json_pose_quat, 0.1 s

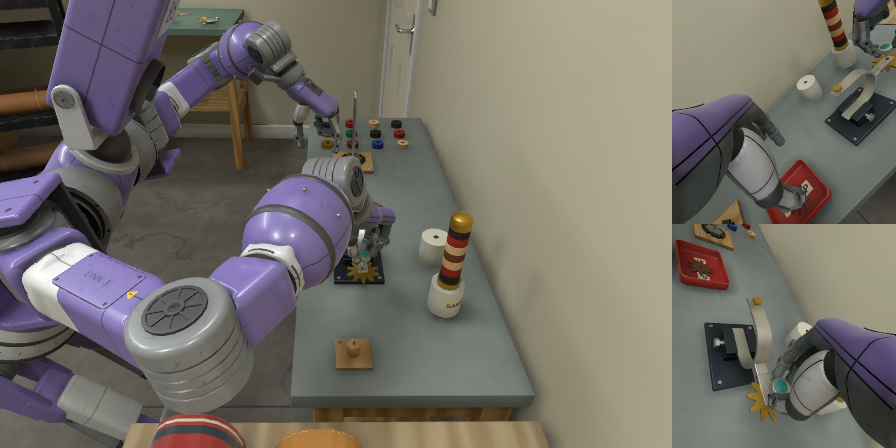R 522 -35 113, 0 0 -100, 67 74 0, 17, tips 16 31 124, 25 62 125, 6 63 125, -10 43 55. L 442 236 185, 0 0 -100, -97 25 0, 38, tips 15 -11 124, 15 -83 125, 6 -43 74, -10 -40 66. Base. Camera 450 -661 629, 3 81 -59, 100 -2 2
{"right": {"position": [0.522, -0.035, 0.113], "rotation": [0.001, -0.358, -0.934, 0.001], "gripper": 0.017, "thumb": [0.016, 0.031, 0.124], "index": [0.025, 0.062, 0.125], "middle": [0.006, 0.063, 0.125], "ring": [-0.010, 0.043, 0.055]}, "left": {"position": [0.442, 0.236, 0.185], "rotation": [0.001, -0.611, 0.792, -0.002], "gripper": 0.038, "thumb": [0.015, -0.011, 0.124], "index": [0.015, -0.083, 0.125], "middle": [0.006, -0.043, 0.074], "ring": [-0.010, -0.040, 0.066]}, "base": [0.000, 0.000, 0.000]}

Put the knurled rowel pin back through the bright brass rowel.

{"right": {"gripper": 0.002, "thumb": [0.017, 0.043, 0.120], "index": [0.024, 0.057, 0.123], "middle": [0.005, 0.057, 0.122], "ring": [-0.010, 0.043, 0.056]}, "left": {"rotation": [0.001, -0.611, 0.792, -0.001], "thumb": [0.015, -0.010, 0.124], "middle": [0.006, -0.043, 0.075], "ring": [-0.010, -0.040, 0.065]}}
